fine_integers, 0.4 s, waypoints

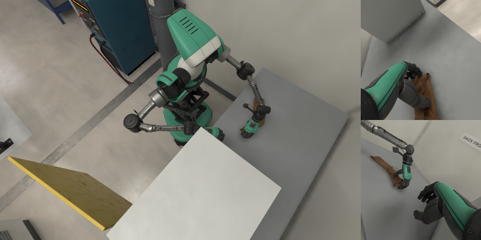R 449 -233 966, 30 22 -93, 75 55 37, 32, tips 15 23 124, 21 70 125, 4 70 125, -13 71 122, -27 72 109. L 567 -14 822, -3 17 -99, -11 98 17, 71, tips 15 -4 124, 21 -90 125, 4 -90 125, -13 -90 122, -28 -91 109. Base. Camera 539 -602 1993, -30 28 -91, 76 65 -5
44871,-23251,96643,13204,26090,5009,3150,1461,2348,12419,2088,7021,12507,402,6975,12514,-1261,7063,12163,-2750,7235,10915,56691,-1377,82170,1813,-31071,-2660,7092,1465,-371,12442,2114,-8960,12539,375,-8966,12523,-1268,-9027,12174,-2752,-9100,10859,0,0,0

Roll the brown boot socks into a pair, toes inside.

44878,-23253,96630,13207,26091,5010,3187,1479,2336,12424,2086,7026,12505,406,7027,12510,-1258,7118,12159,-2754,7301,10915,56863,-1222,82501,1805,-31062,-2686,7124,1468,-359,12441,2111,-8979,12537,470,-8985,12517,-1265,-9046,12173,-2724,-9203,10787,-1,-3,3
